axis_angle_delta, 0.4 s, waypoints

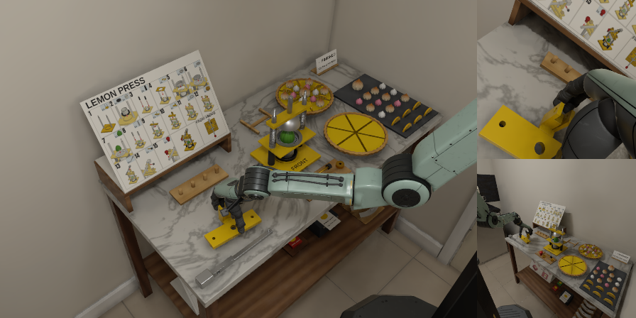R 657 -185 66, -4 5 -100, 58 -81 -6, 98, tips 19 -2 149, 31 115 150, 8 114 150, -13 48 80. Base. Camera 604 616 1116, 2 -70 -71, -100 -2 -1

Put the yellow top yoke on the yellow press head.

position: 0.0 0.0 -3.8; rotation: -0.44 -0.89 -0.12 0.2; gripper: 9.8; thumb: 0.0 0.0 0.0; index: 0.0 0.0 0.0; middle: 0.0 0.0 0.0; ring: 0.0 0.0 0.0
base: 0.0 0.0 0.0
